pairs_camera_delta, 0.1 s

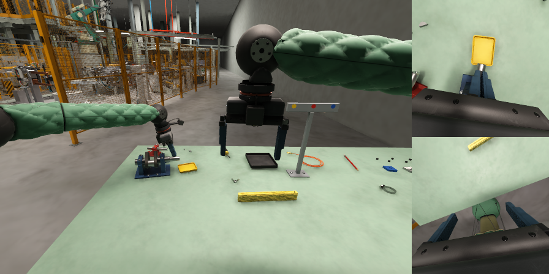R 100 34 421, 0 93 38, 98 7 -17, 110. L -156 80 893, 27 87 41, 19 37 -91, 4. Camera 1356, 0 -93 -38

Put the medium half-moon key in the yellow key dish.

R: position x=+1 y=+1 z=-1 rotation rx=+0.1 ry=-0.1 rz=+0.0 | L: position x=+0 y=-14 z=-6 rotation rx=+0.1 ry=+0.1 rz=+0.0 grip=-4
